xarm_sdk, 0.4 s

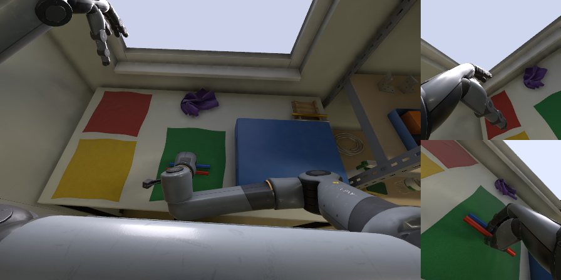R 348 109 839, 0 0 -100, 100 -1 0, 9, tips 17 34 123, 25 59 125, 6 59 124, -13 57 121. L 541 273 1197, 0 0 -100, -100 0 0, 96, tips 17 13 122, 29 -106 123, 6 -107 125, -18 -107 121. Base. Head 3 60. Camera 117 4 1471, 50 3 -87, 5 -100 0
right.set_servo_cartesian([347.7, 108.9, 838.8, 179.9, -0.1, 89.2])
right.set_gripper_position(79)
right.move_thumb(16.6, 33.7, 123.4)
right.move_index(24.6, 58.9, 124.8)
right.move_middle(5.6, 59.4, 124.4)
right.move_ring(-13.5, 56.9, 120.9)
left.set_servo_cartesian([541.5, 273.3, 1197.3, 180.0, 0.0, -90.0])
left.set_gripper_position(850)
left.move_thumb(16.9, 12.6, 122.0)
left.move_index(29.1, -106.0, 123.5)
left.move_middle(5.6, -106.9, 124.6)
left.move_ring(-18.0, -107.0, 121.0)
base.move(0.0, 0.0, 0.0)
head.move(3.0, 60.0)

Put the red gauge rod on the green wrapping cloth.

right.set_servo_cartesian([345.4, 108.6, 829.6, 179.9, -0.5, 90.8])
right.set_gripper_position(0)
right.move_thumb(18.0, 49.0, 118.3)
right.move_index(23.6, 48.0, 120.9)
right.move_middle(5.6, 57.2, 123.3)
right.move_ring(-13.4, 54.0, 119.8)
left.set_servo_cartesian([541.6, 273.0, 1197.3, 180.0, 0.0, -90.0])
